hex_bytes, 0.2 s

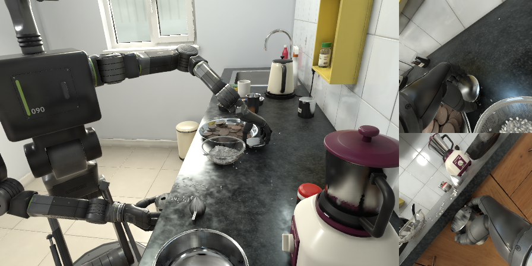R -139 556 655, 84 9 54, 54 0 -84, 68, tips 14 6 124, 20 88 125, 4 89 125, -13 89 121, -28 89 109. L 196 474 902, 2 100 0, -99 2 -12, 72, tips 15 -2 124, 22 -89 125, 4 -89 125, -13 -82 121, -28 -84 109. Camera 1410, -3 42 91, 100 6 0

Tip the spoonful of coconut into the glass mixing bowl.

80080080080080080072B80080080080080080080080080080080080080080080080080080080080080067E800800800800800800800800800800800800800800800
